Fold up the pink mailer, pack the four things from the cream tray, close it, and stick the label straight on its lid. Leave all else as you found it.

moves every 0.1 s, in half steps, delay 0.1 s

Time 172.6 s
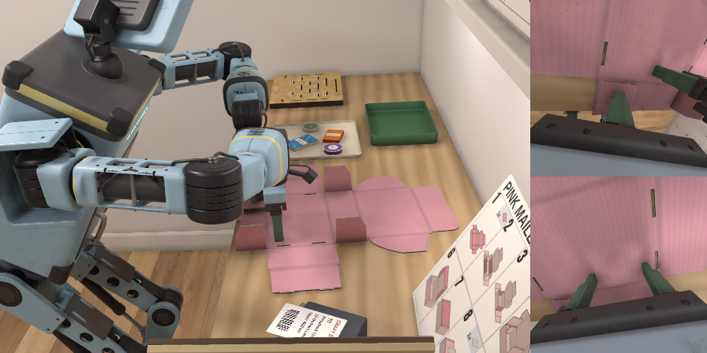C529 R495694528501600501502501400079e473622456 L482688556501592462502462408000e471628655

L502456552523500501500
L502472537516500501500
hold
L503502502502500501500
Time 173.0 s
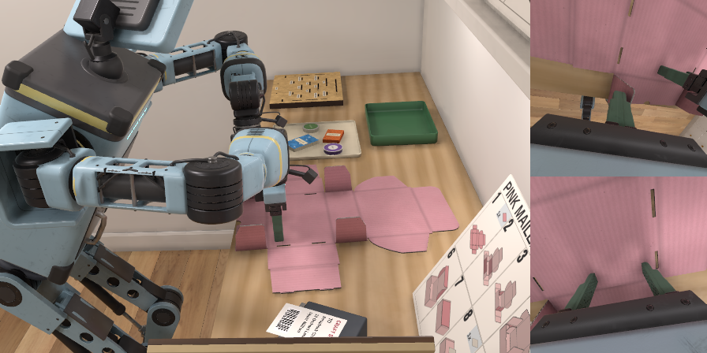C529 R495694528501600501502501400079e473622456 L481681565501596473502473404000e470623657

hold
hold
R499500497
R499464497
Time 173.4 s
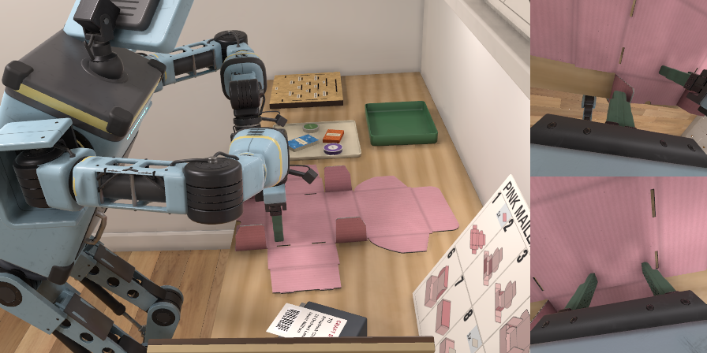C529 R495694528501600501502501400079e473622456 L482681565501596474502474404000e470623656

R501422496500502500500
R496400492501506498504
R489416481502522497500e484448470
R485442468506542494500 L501496503502500501519
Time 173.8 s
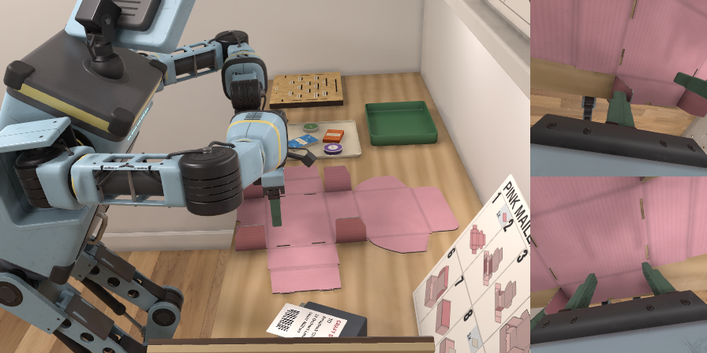C529 R495678527501600501498501400084e471613452 L482681565501596474502474404000e470622656

R481468463507554493500 L511470512512500501500
R479484462509556494500 L522444517522500500540e514452476
R479492462509556494500 L544444491523500501532e531448442
R479494462507556493500 L565462456522500500540e545458414
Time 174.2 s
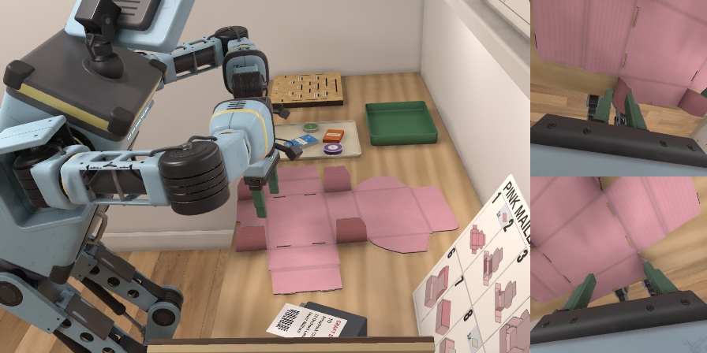C529 R491671519507600505460507408084e465609441 L485673567501599484502484401037e473615651

R482496466507556493500 L574478431517500499527
R484496470507556493506 L574490424514500500532
R484496477509556494500 L569512428512500501500
R485496483510556492500e483492482 L560538439510500499507
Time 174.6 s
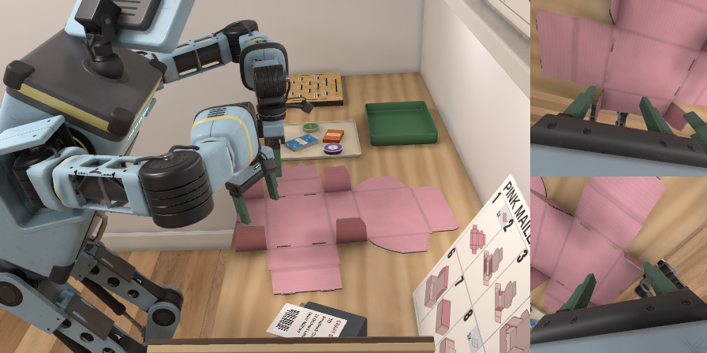C529 R487670512515599506427515433090e460609434 L500669552500600496502496400091e482612628

R488498490508556491500 L536570464
R488500492508556491500 L513590487e508542477
R491504496508556491500 L503586499501500498500
R491514496508554491505 L502570501
